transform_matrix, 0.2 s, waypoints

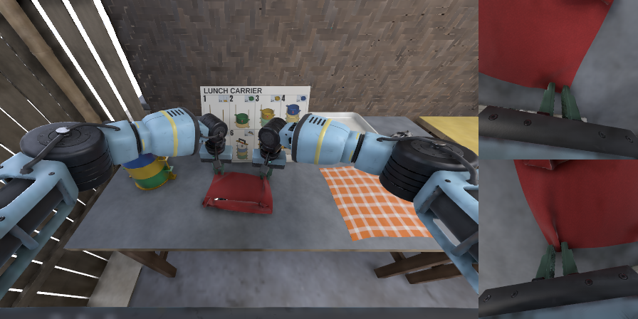R 585 -101 814, 0 0 -100, 10 99 0, 13. L 610 80 814, 1 -1 -100, 7 100 -1, 13. Base. Head 0 46. Camera 197 0 1305, 70 0 -72, 0 -100 0
right matrix: -0.995 0.104 -0.002 0.585 0.104 0.995 0.002 -0.101 0.002 0.002 -1.000 0.814; gripper: 0.013
left matrix: -0.998 0.069 0.007 0.610 0.069 0.998 -0.008 0.080 -0.007 -0.008 -1.000 0.814; gripper: 0.013
base: 0.000 0.000 0.000
head: 0.001 0.799

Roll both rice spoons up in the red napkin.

right matrix: -0.995 0.104 -0.002 0.585 0.104 0.995 0.002 -0.099 0.002 0.002 -1.000 0.813; gripper: 0.011
left matrix: -0.998 0.069 0.006 0.610 0.069 0.998 -0.009 0.078 -0.007 -0.009 -1.000 0.814; gripper: 0.011
